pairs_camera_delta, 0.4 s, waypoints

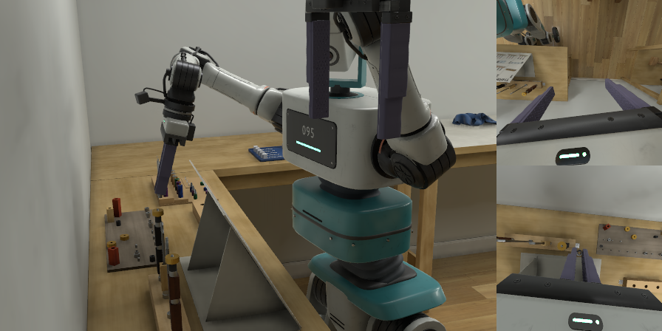R -199 50 1313, -24 95 22, -20 -27 94, 14. L 119 -56 669, 2 96 26, 42 23 -88, 128. Base. Camera 635, -2 -96 -27

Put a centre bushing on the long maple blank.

R: position x=+35 y=+34 z=-125 rotation rx=-0.3 ry=-2.9 rz=-0.9 grip=-13 | L: position x=+0 y=+0 z=+0 rotation rx=+0.1 ry=+0.0 rz=+0.0 | base forward=+0 left=+0 turn_left=+0.0
